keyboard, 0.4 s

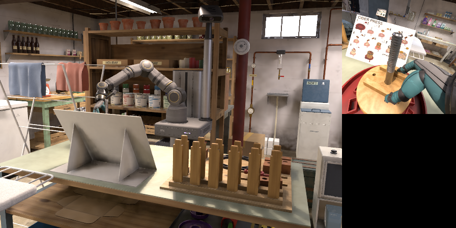R -354 294 1532, 44 85 -28, -50 -2 -87, 65, tips 12 2 105, 19 80 107, 5 80 105. Base. Camera 461, 0 17 99, 100 -1 0

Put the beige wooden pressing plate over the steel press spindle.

> f32 s1 x15
